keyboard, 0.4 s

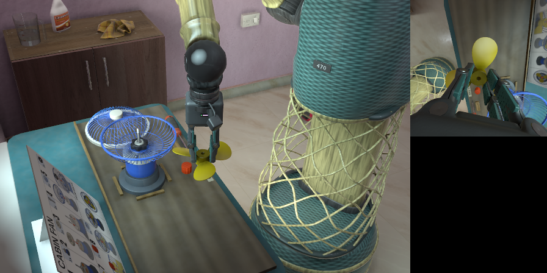R 7 656 837, 0 100 0, -100 0 -2, 31. Camera 864, 1 59 81, 100 -2 0

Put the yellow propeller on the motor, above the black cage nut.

> a81 r47 w55 q24 x30
